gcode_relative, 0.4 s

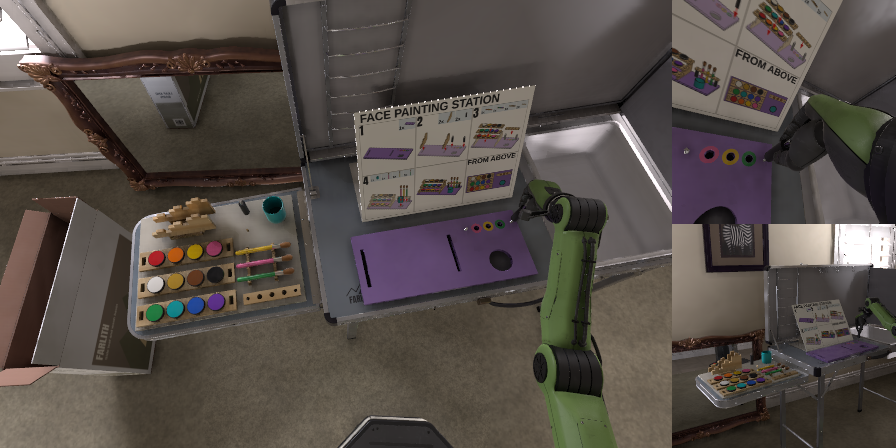R 763 -229 879, 1 1 -100, 99 -16 1, 5, tips 15 34 124, 16 62 125, 6 45 63, -10 43 56. Base. Camera 349 195 1691, 41 4 -91, 4 -100 -2

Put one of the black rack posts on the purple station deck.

G91 G1 X0.6 Y-0.4 Z-4.5 A0.0 B0.0 C0.0 S0.0
